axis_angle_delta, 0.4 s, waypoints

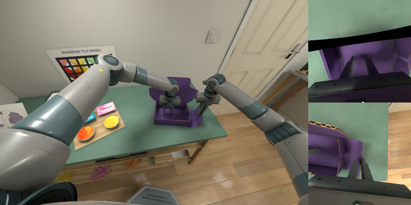R 649 -231 63, 0 2 -100, 6 -100 -2, 13. L 643 -13 15, 0 0 -100, 7 -100 0, 39. Base. Head 9 46. Camera 134 10 656, 69 11 -72, 15 -99 0

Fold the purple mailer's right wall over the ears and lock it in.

right position: -0.1 0.8 -0.1; rotation: -0.90 -0.05 -0.44 0.8; gripper: 1.3
left position: -0.1 0.2 -0.9; rotation: 0.05 0.97 0.25 0.2; gripper: 4.0
base: 0.0 0.0 0.0
head: -0.1 0.0
